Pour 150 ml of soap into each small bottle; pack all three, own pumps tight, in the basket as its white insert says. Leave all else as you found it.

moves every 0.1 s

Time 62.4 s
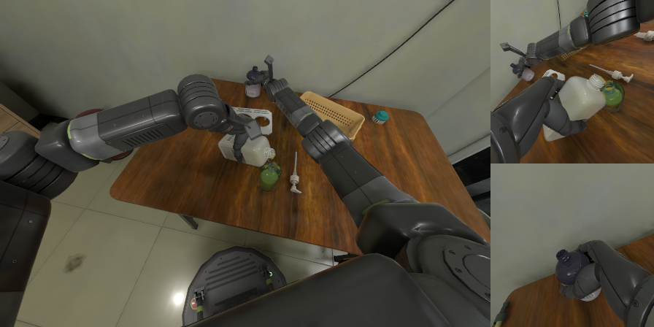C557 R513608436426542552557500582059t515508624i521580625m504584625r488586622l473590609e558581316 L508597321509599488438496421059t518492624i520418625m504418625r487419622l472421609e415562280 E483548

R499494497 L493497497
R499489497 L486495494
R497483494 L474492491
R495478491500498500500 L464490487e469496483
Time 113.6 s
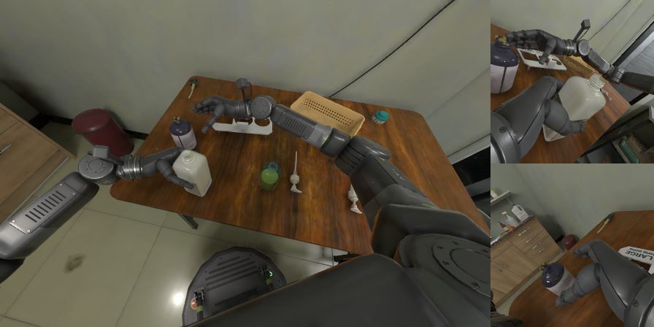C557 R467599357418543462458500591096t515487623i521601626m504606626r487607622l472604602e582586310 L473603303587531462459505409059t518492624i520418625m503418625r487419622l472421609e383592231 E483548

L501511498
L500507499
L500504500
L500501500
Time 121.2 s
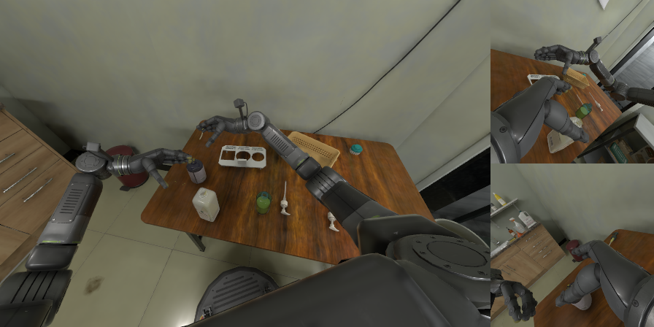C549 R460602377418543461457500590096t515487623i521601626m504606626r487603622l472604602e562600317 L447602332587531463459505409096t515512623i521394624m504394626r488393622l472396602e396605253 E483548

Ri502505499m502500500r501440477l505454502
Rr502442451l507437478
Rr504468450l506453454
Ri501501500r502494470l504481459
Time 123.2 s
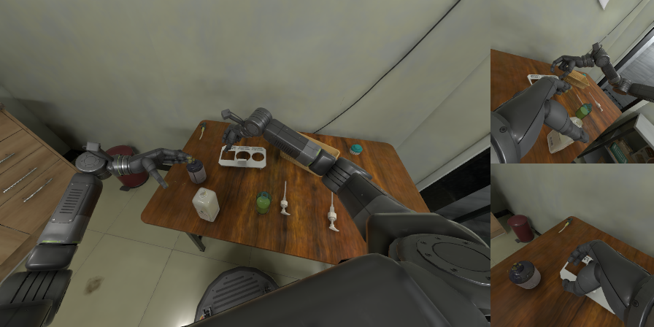C549 R481619380454588487485506599039t515520624i524573625m506575625r490540566l479539559e572593319 L447602332587531463459505409096t515512623i521394624m504394626r488393622l472396602e396605253 E483548

R518514502503507482500t500507499i500496500m500496500r500501499l500500499
R518514502503507482500t500501500i500499500m500499500r500501500l500501500
R518515502504507482500i500501500m501500500
R518515502503507482500m500501500r500500501l500500501
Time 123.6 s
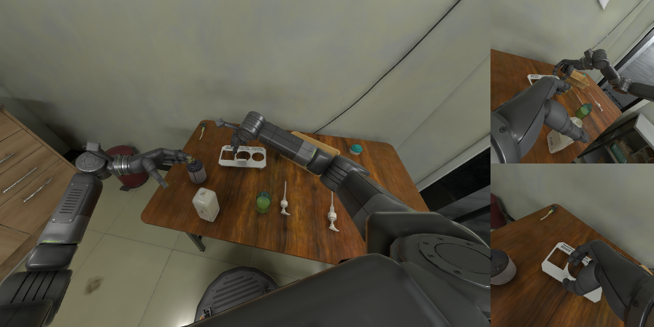C549 R490626382476597495496504600036t515522624i524573625m506573625r490541566l479540559e571592321 L447602332587531463459505409096t515512623i521394624m504394626r488393622l472396602e396605253 E483548

R518514502503507482500
R516512501503507484500
R513510501503505487500
R508507500502503492500e495497503
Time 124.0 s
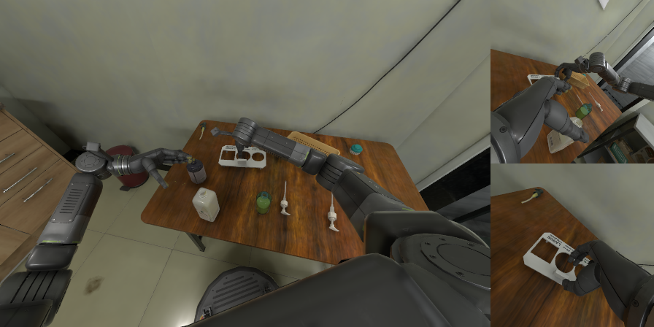C549 R496631383496600500505500600038t515521624i524573625m506573625r490540566l478539560e568591322 L447602332587531463459505409096t515512623i521394624m504394626r488393622l472396602e396605253 E483548

R506504500501502495500
hold
R502500500500501499500
hold
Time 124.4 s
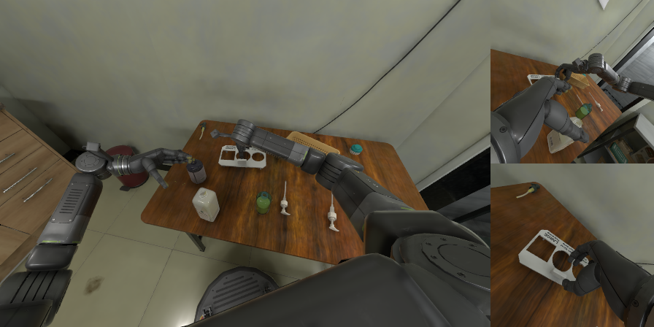C549 R497632383499600500507500600038t515521624i524573625m506573625r490540566l478539560e567591322 L447602332587531463459505409096t515512623i521394624m504394626r488393622l472396602e396605253 E483548

R500499499
hold
hold
hold
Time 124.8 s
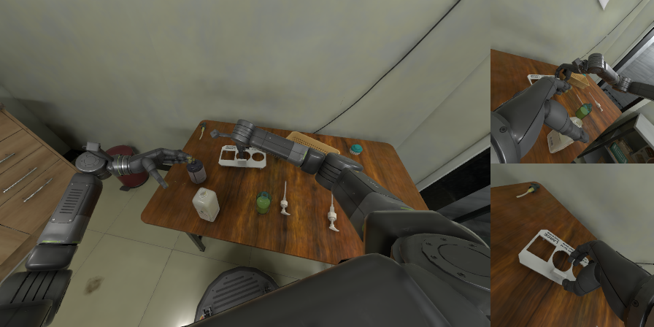C549 R497632383500600500507500600038t515521624i524573625m506573625r490540566l478539560e567591322 L447602332587531463459505409096t515512623i521394624m504394626r488393622l472396602e396605253 E483548

R501502500
R501506500
R501512501
R500517501500500499500
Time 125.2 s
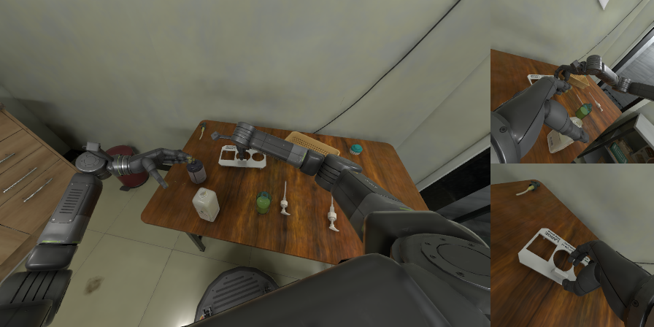C549 R497636384500600500507500600038t515521624i524573625m506573625r490540566l478539560e567592322 L447602332587531463459505409096t515512623i521394624m504394626r488393622l472396602e396605253 E483548

R500521501
R500522500t500503500i500497500m500498500
R500520500t500505500i500495500m500496500
R501516500t500505500i500495500m500496500
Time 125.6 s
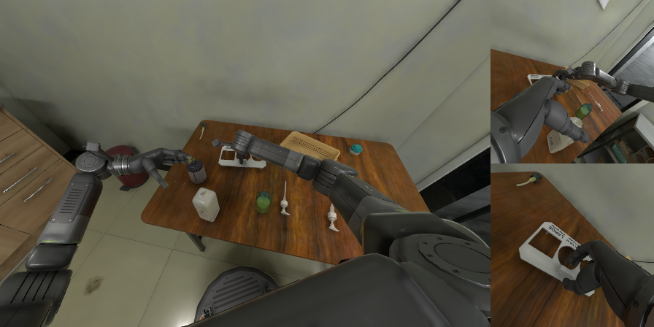C549 R497644384500600500507500600031t515524624i524570625m506571625r490540566l478539560e565595320 L447602332587531463459505409096t515512623i521394624m504394626r488393622l472396602e396605253 E483548

R501511500t500501500i500499500m500499500
R501506500t501507498i500497499m500497499r500500499l501500499
R500502499t500501500i500499500m500498500r500500499l501500500
Rt501507498i500496499m500497499l500500499
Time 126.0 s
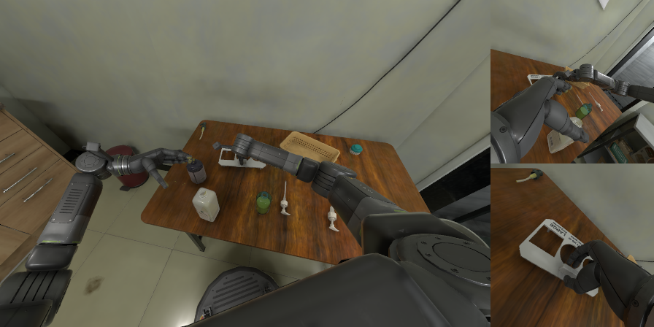C549 R497647384500600500507500600025t515528624i524567625m506568625r490540566l479539559e565596319 L447602332587531463459505409096t515512623i521394624m504394626r488393622l472396602e396605253 E483548

Rt501515496i499492498m500493498r500500497l500500498
Rt500499501i500499501m500499501r500500501l500500501
Rt499497502i500499501m500498501r500500501l500500501
Rt499490502i501505501m500498501
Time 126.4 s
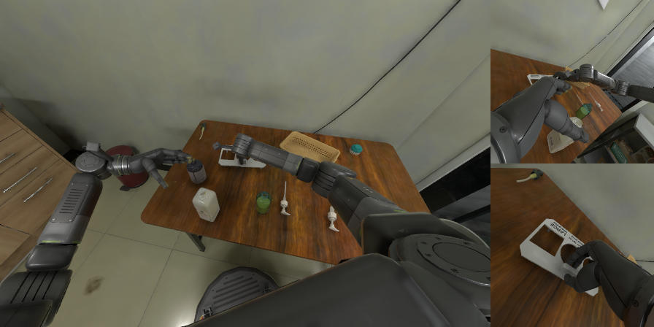C549 R497647384500600500507500600019t515531624i523564625m506565625r490540566l479539559e565596319 L447602332587531463459505409096t515512623i521394624m504394626r488393622l472396602e396605253 E483548

Ri500503500m500496500
Rt500497500m500496500
Rm500496500
Rm500496500
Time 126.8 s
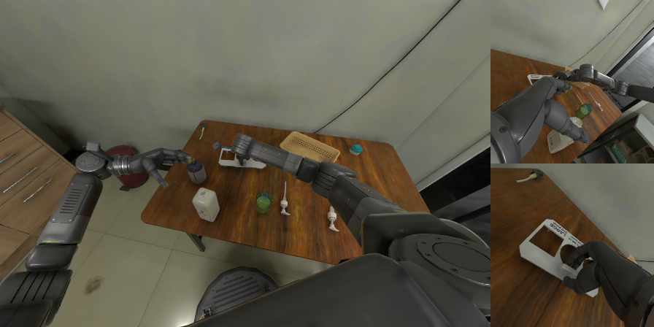C549 R497647384500600500507500600022t515527624i523567625m506560625r490540566l478539559e565596319 L447602332587531463459505409096t515512623i521394624m504394626r488393622l472396602e396605253 E483548

Rm500496500
Rm500495500
Rm500495500
Rm500495500
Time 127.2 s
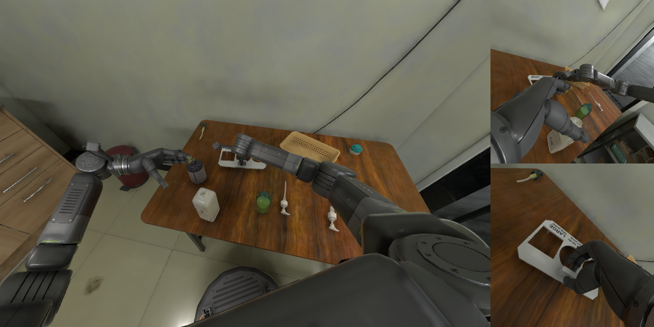C549 R497647384500600500507500600019t515527624i523567625m506554625r490540566l478539559e565596319 L447602332587531463459505409096t515512623i521394624m504394626r488393622l472396602e396605253 E483548

Rm500497500
Rt501511498i500495499m500496498r500500499l501500499
Rt502522494i499489497m499492495r500500497l501500497
Rt503528490i498486496m499489493
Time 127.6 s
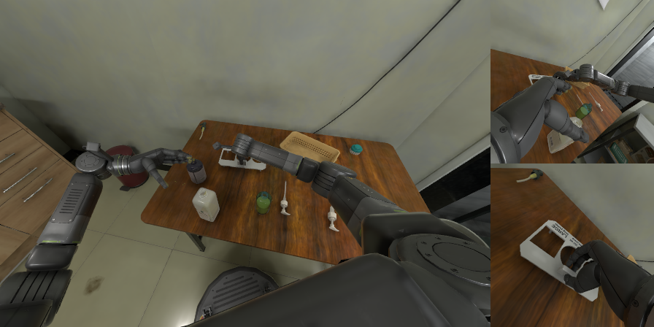C549 R497647384500600500507500600009t516533623i523560623m506554625r490540564l479539558e565596319 L447602332587531463459505409096t515512623i521394624m504394626r488393622l472396602e396605253 E483548

Rt502523491m499487492r500500497l501500497
Rt500521492i499493498m499483491r500500497l501500498
Ri500492497l500500498
Rr500500497l500500498
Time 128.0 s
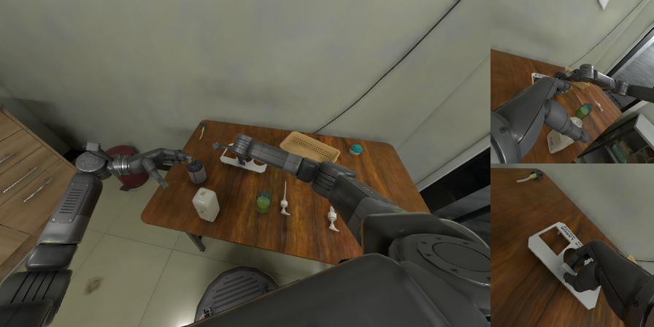C549 R497647384500600500507500600007t518534623i523558623m507553625r490540561l479539555e565596319 L447602332587531463459505409096t515512623i521394624m504394626r488393622l472396602e396605253 E483548

Rt498522491i499493498m498485492l500500498
R501497499i499494498r500501497l500501498
R500494499
R501489500
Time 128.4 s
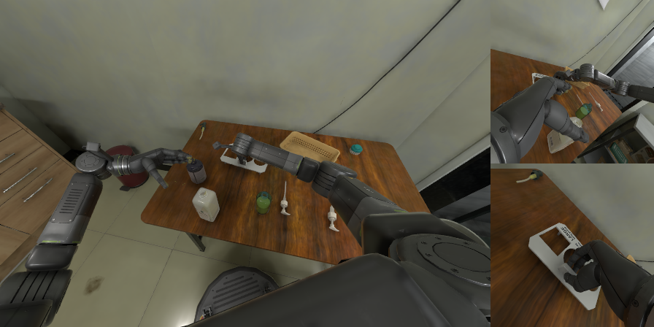C549 R497646384500600500507500600006t517534623i523558624m504552625r490541558l479540553e565596319 L447602332587531463459505409096t515512623i521394624m504394626r488393622l472396602e396605253 E483548

R503482500t498522491i499493497m501485491r499501498l500501499
R507474500500501500500e508489505
R512466500500503500500e511486506
R518461501500505500500t497521492i499492497r500502499l500501499e514484506
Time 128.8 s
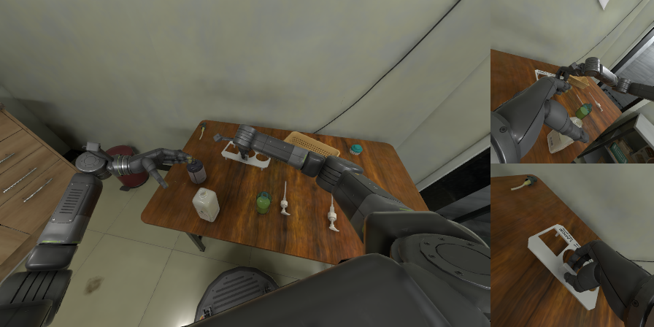C549 R501636385500600500509500600006t517534623i523558624m505553625r490542556l478541552e568592321 L447602332587531463459505409096t515512623i521394624m504394626r488393622l472396602e396605252 E483548

R524456502500506500500
R528456501500507500500
R531455501500507500500
R534461502500508500500
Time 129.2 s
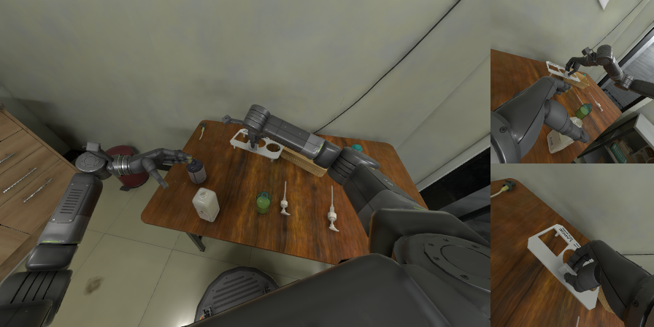C549 R512619385500600500519500598006t517534623i523558623m505553625r490543556l478542551e575586322 L447602332587531463459505409096t515512623i521394624m504394626r488393622l472396602e396605252 E483548

R539467503500509500500
R544478502499510500500
R549487502500511500500t496521491e529490492
R552494503500511499500e531491489
